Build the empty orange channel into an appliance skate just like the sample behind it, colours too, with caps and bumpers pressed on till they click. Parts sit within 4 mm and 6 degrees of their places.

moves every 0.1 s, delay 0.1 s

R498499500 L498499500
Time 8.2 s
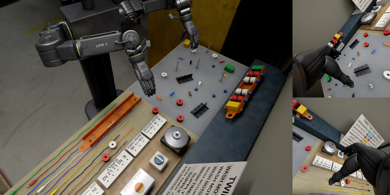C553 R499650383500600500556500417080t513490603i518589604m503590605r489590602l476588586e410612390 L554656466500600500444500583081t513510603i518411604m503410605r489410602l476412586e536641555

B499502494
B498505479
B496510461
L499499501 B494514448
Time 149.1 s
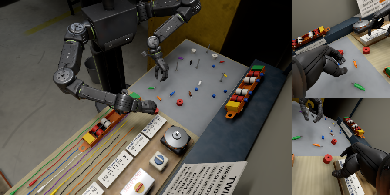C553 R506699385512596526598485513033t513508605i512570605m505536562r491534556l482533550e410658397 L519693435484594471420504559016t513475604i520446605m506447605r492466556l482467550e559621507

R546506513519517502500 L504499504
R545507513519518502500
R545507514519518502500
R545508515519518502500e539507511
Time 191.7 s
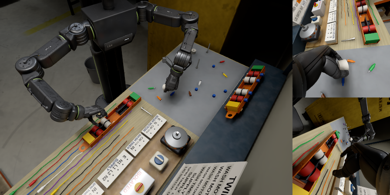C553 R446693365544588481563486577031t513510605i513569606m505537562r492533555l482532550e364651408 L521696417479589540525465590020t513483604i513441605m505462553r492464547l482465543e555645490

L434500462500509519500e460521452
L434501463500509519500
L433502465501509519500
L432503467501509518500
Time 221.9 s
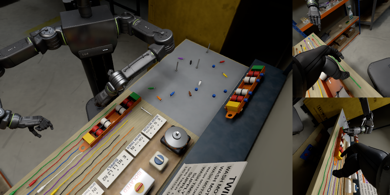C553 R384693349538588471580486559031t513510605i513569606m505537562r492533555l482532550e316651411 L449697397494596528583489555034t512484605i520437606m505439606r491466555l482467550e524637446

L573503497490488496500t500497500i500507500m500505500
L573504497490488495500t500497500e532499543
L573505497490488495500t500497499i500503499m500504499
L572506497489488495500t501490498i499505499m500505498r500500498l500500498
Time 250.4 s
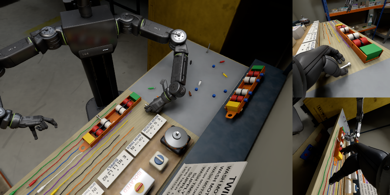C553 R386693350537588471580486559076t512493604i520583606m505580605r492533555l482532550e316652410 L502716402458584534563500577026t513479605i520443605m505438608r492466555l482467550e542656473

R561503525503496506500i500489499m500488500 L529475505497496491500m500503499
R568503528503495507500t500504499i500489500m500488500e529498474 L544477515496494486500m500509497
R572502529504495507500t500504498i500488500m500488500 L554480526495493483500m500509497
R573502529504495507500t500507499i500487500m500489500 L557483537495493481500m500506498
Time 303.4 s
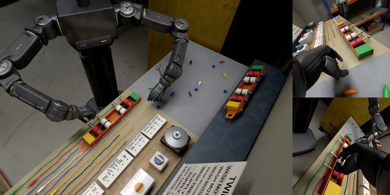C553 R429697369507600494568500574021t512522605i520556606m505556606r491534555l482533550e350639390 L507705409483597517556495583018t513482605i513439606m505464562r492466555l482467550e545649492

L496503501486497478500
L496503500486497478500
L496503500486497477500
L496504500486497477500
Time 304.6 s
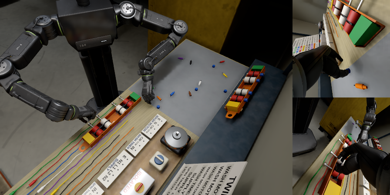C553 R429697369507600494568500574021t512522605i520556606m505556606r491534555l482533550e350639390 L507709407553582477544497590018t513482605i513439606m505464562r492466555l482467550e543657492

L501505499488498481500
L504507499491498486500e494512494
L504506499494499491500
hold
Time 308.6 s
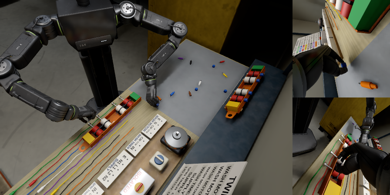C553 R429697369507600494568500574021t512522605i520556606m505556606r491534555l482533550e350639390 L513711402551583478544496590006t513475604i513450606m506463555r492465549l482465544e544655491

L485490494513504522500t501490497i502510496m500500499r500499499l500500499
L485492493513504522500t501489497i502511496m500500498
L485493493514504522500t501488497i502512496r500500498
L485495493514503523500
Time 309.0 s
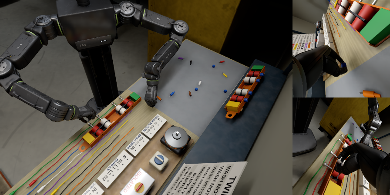C553 R429697369507600494568500574021t512522605i520556606m505556606r491534555l482533550e350639390 L508709400530595490549494587006t513474604i514450605m506462553r492464548l482465543e544652487

L484495493513503523500l500499499
L484496493513503523500t501489497i501511497
L484498493513503522500t501490497i501510497
L484499492513503522500t501494498i501506498l500500501
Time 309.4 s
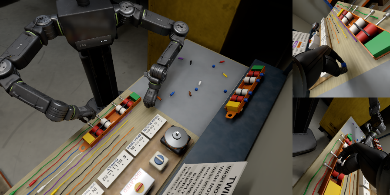C553 R429697369507600494568500574021t512522605i520556606m505556606r491534555l482533550e350639390 L502709398506600504554494584006t513474604i513450606m506463553r492464547l481465542e543651482

L484501492513503522500t501495499m500500501r500500501l501501501
L484502493513504522500m500500502r500500502l501501502e490509477
L485503493513504522500i501506498
L485504493513503522500
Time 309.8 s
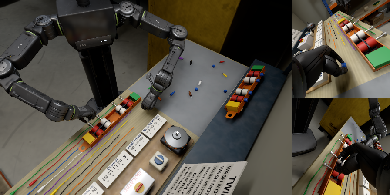C553 R429697369507600494568500574021t512522605i520556606m505556606r491534555l482533550e350639390 L497709396483597518558495581007t513475605i513450605m506463555r492464549l482466544e540654476

L486506493513503522500
L486509494513503522500t501492498m500500501r500501501
L488512495513503521500
L491514496513503520500t501494499i501505499
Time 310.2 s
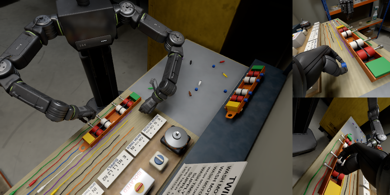C553 R429697369507600494568500574021t512522605i520556606m505556606r491534555l482533550e350639390 L492712394462586533562497578006t513475605i513450605m506463555r492465550l482466545e535660469

L494517498510502516500t500498500i500502500r500499500
L496518499506502511500t500501500i500500499m500500499r500499499
L498514501t500502500i500499500
Lt500503500i500498500
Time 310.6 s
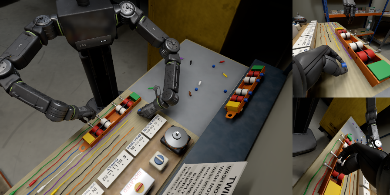C553 R429697369507600494568500574021t512522605i520556606m505556606r491534555l482533550e350639390 L490717393451577541564500577008t513476605i513448605m506463555r492464549l482466545e530665463

Lt500503500i500498500
Lt500505500i500494500m500500501r500500501l500500501
Lt500505500i500493500m500500502r500500502l500501503
Lt499505500m500502504r499500503
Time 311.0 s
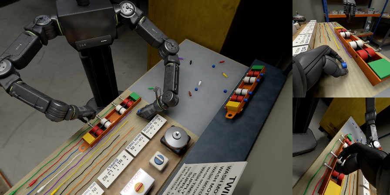C553 R428697369507600494568500574021t512522605i520556606m505556606r491534555l482533550e350639390 L490718393450576541564500577015t513480605i513443606m506463556r492464550l482466546e529666463

Lm499500505r500501504l500501503
Lm499500505r500502503
Lt499502499r500501503l500501502
Lm500500502l500500501
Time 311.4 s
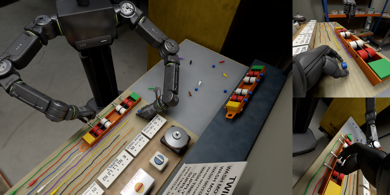C553 R428697369507600494568500574021t512522605i520556606m505556606r491534555l482533550e350639390 L490718393451576541564500577019t513483605i513440606m505463561r492466554l482467549e529665463

Rm501500499 Ll500500501
Rt500497501i500505501m500497498 Lt499499500r500500501
Rt500487502i498516502m499487488 Lt500498501
Rt500476500i497526500m499481473
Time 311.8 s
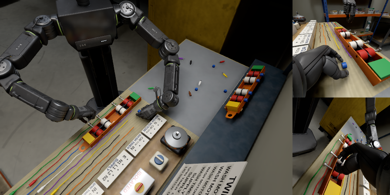C553 R429697369507600494568500574026t512518606i519563607m505551602r491534555l482533550e350639390 L490718393451576541564500577019t513483604i513440606m505463562r492466555l482467550e529665463

Rt500473498i494526497m501485463
Rt501479497i495517496m501494471
Rm501500486 L499500501
Rm500500495
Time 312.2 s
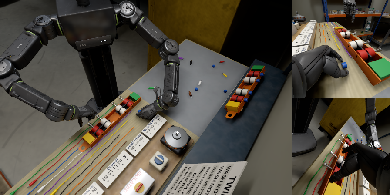C553 R429697369507600494568500574059t513491604i514588604m505537564r491534555l482533550e350639390 L490717393451576541564500577018t513483605i513440606m505463562r492466556l482467550e529665463

Rm500500498
L499498501t499496500i499504500
L499490501t499494500i499506500
L499481501t500493500i500506500
L496473502497500496500t500494500i501507500
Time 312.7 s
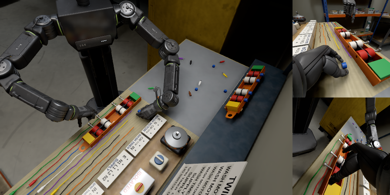C553 R429697369507600494568500574061t513489603i513589604m505537562r491534555l482533550e350639390 L490716393451576541564500577012t512479605i512444606m505463562r492466556l482467550e530665464

L490470505494500492500t500494500i501507500e515481510
L480470509490500488500t500494500i501507500
L471471513487500485500t500494499i501507499
L463475517485500483500t500494499i501507499
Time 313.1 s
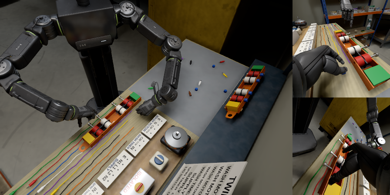C553 R429697369507600494568500574061t513489603i513589604m505537562r491534555l482533550e350639390 L487708394458583536564499577001t513471605i514452606m505463562r492466556l482467550e535658468

L458478519485500482500t500495499
L455482520484500482500t500496500
R501500502t500503501i500492502 L454485520484500482500t500496500
R513500507t499508501i499486501 L453489520484500482500t500497500i500501500
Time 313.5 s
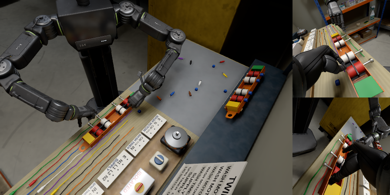C553 R429697369507600494568500574060t513489603i513589604m505537562r491534555l482533550e350639390 L475702399477595521564498577000t513467605i514456606m505463562r492466556l482467550e539653471

R528501513501499501500t499511501i499484501 L453492520484500482500t501495498i501507498r500500499
R545501519t500512500i500488500 L452496520484500482500m500500498r500500498l501500498
R558501524501498502500t500511500i500488500e549502491 L453500519483500482500m500500497r500500497
R565501528502498502500t500512500i500488500e555501493 L454506517483500482500
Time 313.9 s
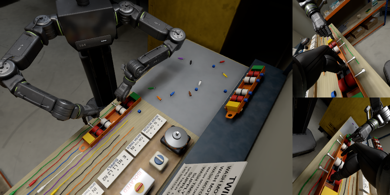C553 R438698372506600495567500574038t512502604i513571605m505537562r491534555l482533550e359640388 L461700405497600505564498577000t513467604i515458605m505463561r492466554l482467549e536653465

R568500529502498502500t500513500i500495500e560501496 L457513515483500482500m500500497r500500498l500499498
R569500530t500510500i500495500e564502499 L466522510483499482500r500499498
R569501530501498502500t500498500i500498500e566503504 L476529505484499483500i500504498e471525477
R569503530501498502500t501502500i501491499m500500499e570504509 L490529500488500487500t500495499
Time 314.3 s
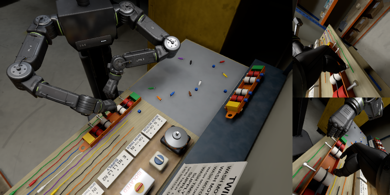C553 R459698381503600497566500576021t512516605i513562605m505537562r491534555l482533550e378640387 L449705408517598488563499577000t513467604i515458605m505463558r492465551l482466547e527661456

R569506530501498502500t500501500i500498500m500500501 L500525496492500491500
R567512529502498501500t500505500m500500501 L504516496t500496499i501500500m500500501r500500501
R561518527501499501500t500504500i500498500m500500501 Li500499501m500500502r500501502l500501501
R544524521501499501500t501511498i501490498m500500498r500500498l501500499 Lt500496499m500500503r500501502l500501502
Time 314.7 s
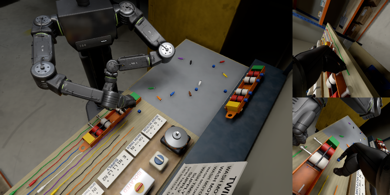C553 R480700390501600499564500577018t513517605i513559605m505536563r491534555l482533550e400644392 L449712407526594479563500578000t512468605i515459605m505463558r492465552l482466546e524664455

R527526514t500502500i500501500m500500499r500500501l501499500 L500501500t500493498i500503499
R512520507r500500501 Lt501494498m500500499r499500500l501500500
Ri499507501m500500501r500500501 Lr500499499
Lm500500498r500499498l500499499
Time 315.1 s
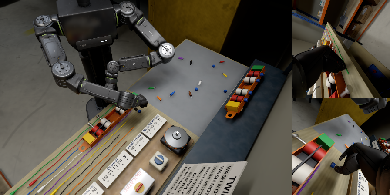C553 R489708394499600500563500578014t513520604i513558605m505536562r492534556l482533550e409648397 L449713407526594479563500578000t512466604i514457605m505463559r491466553l482467548e524664455

Ll500499499
Lm500500499
Ll500500499
Lt501496498i501504498
hold
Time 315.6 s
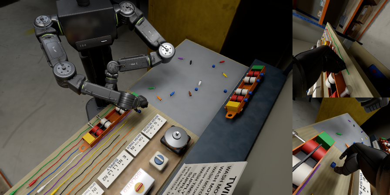C553 R490709394500600500563500578016t513519605i513560605m505536562r492534556l482532550e409649397 L449713407526594479563500578000t512466604i514457605m505463558r492465551l482466546e524664455

hold
Li501503499
R497493500 L497495502t500498499i500501499
R495481499 L495486504t500506500i499493501m500500502r500500501l500500501
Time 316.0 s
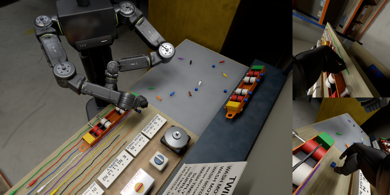C553 R490708394500600500563500578016t513519605i513560605m505536562r492534556l482532550e409648397 L449713407526594479563500578000t512466604i515457605m505463558r492465551l482466546e524664455

R485470496 L499478507499498499500t500515501i498484501m500500504r500500502l500500502
R470462491 L510473511499495497500t500517501i498482501m500500504r500500503l500500502e507479496
R461463487 L527475513499491495500i499487500m500500502r500500502e516464500
R460468487 L544480515499487493500m500500501r500500502l500500501e523452506
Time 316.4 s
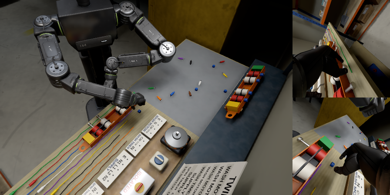C553 R483698391500600499563500577016t513519605i513560605m505536562r492534556l482532550e400643392 L452706409529593479560499580018t512481604i513439606m505463562r492465554l482466548e526659454

R470477491 L557486516499484491500t500502500e528446513
R482486495 L566490516499483491500r500501501e528446521
L570494515499482490500t501499500i500501500l501500501e527454527
R496498500 L571496515499482490500l501501501e526468536
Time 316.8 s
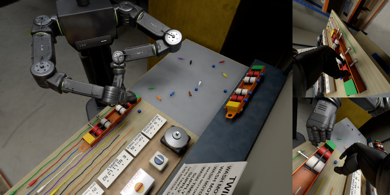C553 R476693389500600500563500577016t513519605i513560605m505536562r492534556l482532550e393640389 L471702414541590483545496589020t512483604i513438606m505463562r492466555l482466549e535643460

Re500505501 L571498514499482490500t500499500e525479542
L570499514499482490500
L570500514499482490500
R499499501 L571501514499482490500i500501499
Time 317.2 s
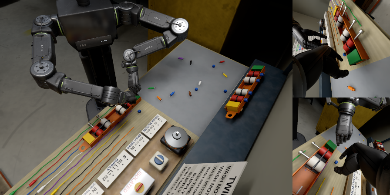C553 R475693389500600500563500578016t513519605i513560605m505536562r492534556l482532550e392641389 L493702418552585491527494596019t512482604i513438606m505463562r492466555l482467550e543638474

L571502513499482490500
L571503513499482490500
L571504513499483490500
L571505513499483490500
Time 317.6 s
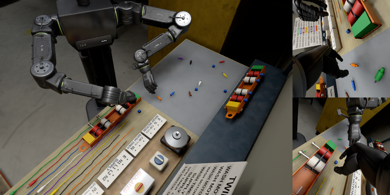C553 R476693389500600500563500578016t513519605i513560605m505536562r492534556l482532550e392641389 L516703422561580501507493599019t512482604i513439605m505463562r492466555l482467550e547637489

L570506513498483490500
L570506513498483490500
L570507513498482490500
L570508513498482490500e500500515
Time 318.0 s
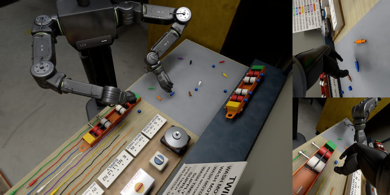C553 R476693389500600500563500578016t513519605i513560605m505536562r492534556l482532550e392641389 L539705427567573512488495599019t512482604i513439605m505463562r492466555l482467550e547638500

L569510514498483490500e500499511
L567512513499483490500
L559514513499486492500
L546515511499489494500
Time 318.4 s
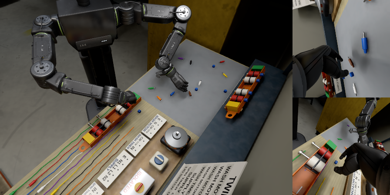C553 R476693389500600500563500578016t513519605i513560605m505536562r492534556l482532550e392641389 L560708431571567524470498595019t512482604i513439605m505463562r492466555l482467550e547638503

L531513508499493496500
L516508505
hold
hold
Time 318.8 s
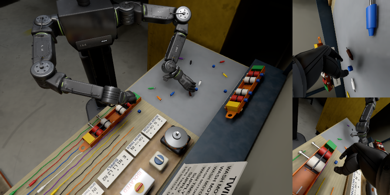C553 R476693389500600500563500578016t513519605i513560605m505536562r492534556l482532550e392641389 L569712433571565527464500593019t512482604i513439605m505463562r492466555l482467550e547639503

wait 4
L498499501
hold
hold
hold
L504503503
L510508505
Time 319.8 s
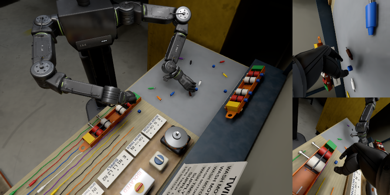C553 R476693389500600500563500578016t513519605i513560605m505536562r492534556l482532550e392641389 L568712433571565527464500593019t512482604i513439605m505463562r492466555l482467550e547639503

L514512507
L516514507t500497500i499501500
L514512506t500495500i499503500
L512510505
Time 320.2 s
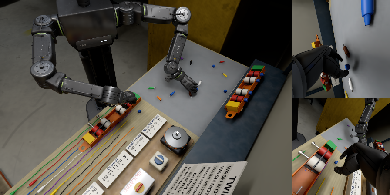C553 R476693389500600500563500578016t513519605i513560605m505536562r492534556l482532550e392641389 L573716435571564527464500593017t512481604i513440605m505463562r492466555l482467550e547640503

L507506504t500496500i500504500
Lt500496500i500504500
Lt500496500i500504500
Lt500496500i500504500
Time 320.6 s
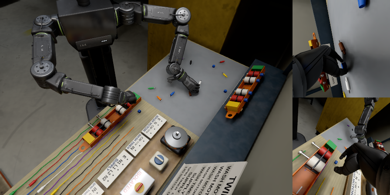C553 R476693389500600500563500578016t513519605i513560605m505536562r492534556l482532550e392641389 L576718436571565527464500593010t512476604i512444605m505464562r492466555l482467550e547640503

Lt500496500i500504500
Lt500496500i500504500
Lt500498499i500502499
Lt501493498i501506498m500500499r500500499l500500499
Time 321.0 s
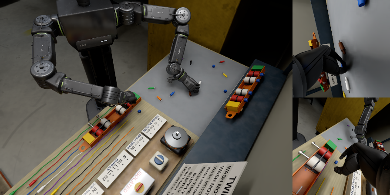C553 R476693389500600500563500578016t513519605i513560605m505536562r492534556l482532550e392641389 L576718436571565527464500593006t512473605i513446606m505463562r492466555l482467550e547640503

Lt502489496i502510496m500500497r500500497l500500498
L499499501t502489496i502511497
L499498501t501489496m500500497l501500498
L498490500500501501500m500500497r500500498l501499498
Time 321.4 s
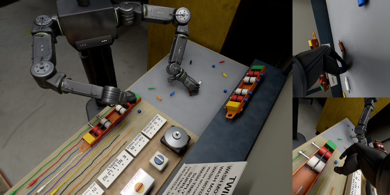C553 R476693389500600500563500578016t513519605i513560605m505536562r492534556l482532550e392641389 L576718436571565527464500593004t513472604i513447605m505463559r492466553l482467548e547640504

L496481498500502504500r500500498
L488474494499503510500m500500497r500500498l500500498
L479473490498504517500
L471476485498505521500t502490497m500500498r500500498l500500498
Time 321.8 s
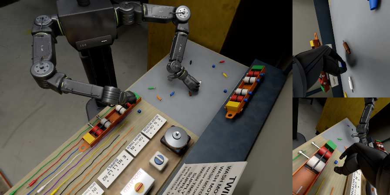C553 R476693389500600500563500578016t513519605i513560605m505536562r492534556l482532550e392641389 L574713435568569526466498594004t512472604i513447605m505463556r492466551l482467545e547638508

L466480481498506524500m500500498r500500498
L463484479497507525500
L461487478497507526500
L460490478497507526500m500499499r500499499l500499499
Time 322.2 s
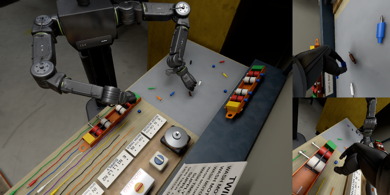C553 R476693389500600500563500578016t513519605i513560605m505536562r492534556l482532550e392641389 L563708429550584520473493596004t513472604i513447605m505463554r492467549l482467544e547636510

L460492478497507526500e502493490
L461493477497507526500
L461494477497507526500
L461496477497507526500r499499499l500499500
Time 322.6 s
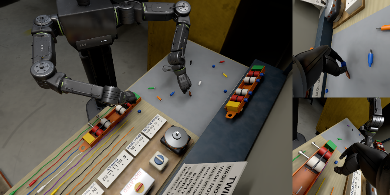C553 R476693389500600500563500578016t513519605i513560605m505536562r492534556l482532550e392640389 L550706421526595515483490598005t513472604i513447605m505462553r492466548l482466543e547634507

L461498477497507526500
L460499477497507526500
L460500477497506526500
L460502477497506526500
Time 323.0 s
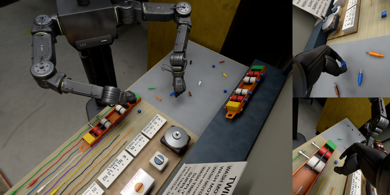C553 R476693389500600500563500578016t513519605i513560605m505536562r492534556l482532550e392640389 L538705414500599511494489599005t513472604i513447605m505462553r491465547l482465543e547634502

L461503477497506526500e500503473
L461505477497506526500
L462506477497506526500
L462508477497506526500
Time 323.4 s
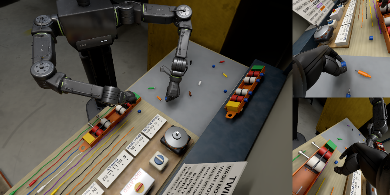C553 R476693389500600500563500578016t513519605i513560605m505536562r492534556l482532550e392641389 L525707407473596509504491600005t513472604i513447605m505462553r491465547l482465543e547636494

L462511478497507526500
L464516479497507526500
L467521481497506524500t502492498i501508498r500499500
L476525487498504519500t500497499i500503499
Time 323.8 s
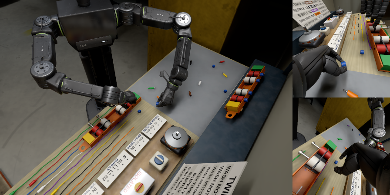C553 R476693389500600500563500578016t513519605i513560605m505536562r492534556l482532550e392641389 L513710400448585510513496599005t513472604i513447605m505462553r491465547l482465543e545644485

L485526493498503513500t500501500i500499500r500501500
L492519498t500501500i500499500r500501500
L496511500t500502500i500498500
Lt500502500i500498500
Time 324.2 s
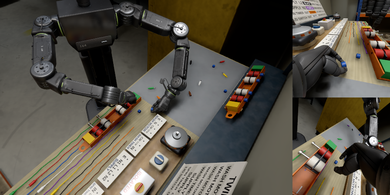C553 R476693389500600500563500578016t513519605i513560605m505536562r492534556l482532550e392641389 L508717397437577511517500599007t513474604i513445605m505462553r491465547l482465543e543652482

Lt500505500i500495500m500500501r500500501l500501501
Lt500505500i500496500m500501505l500500502
Lt500506500m500502506r500501505l500501503
Lt499505500m500501506r500501504
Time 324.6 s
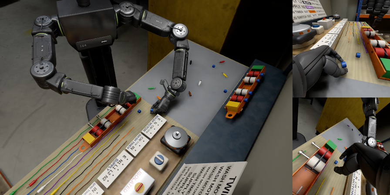C553 R476693389500600500563500578016t513519605i513560605m505536562r492534556l482532550e392641389 L508718397437577511517500599013t513478604i513441605m505463556r491465548l482465544e543653481

Lt499505501m500500505l501502504
Lr500500502
hold
R498500502499500499500t500504500i500497500 Lr500500502l500500502
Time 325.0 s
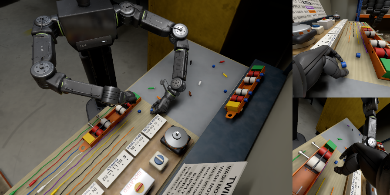C553 R476693389500600500563500578016t513519605i513560605m505536562r492534556l482532550e392641389 L508718397437577511517500599017t513482605i513441605m505464562r492466553l482467549e543652481

R492504510497500496500t500506500i500495500 L498499501499500495500r500500502
R485508520494500492500t500506500i500495500 L497499501498500490500
R475512532490500488500t500505500i500495500e455500492 L496498501498500484500t498502500r500500501
R469514541488500485500t500505500i500495500 L496498501497500479500
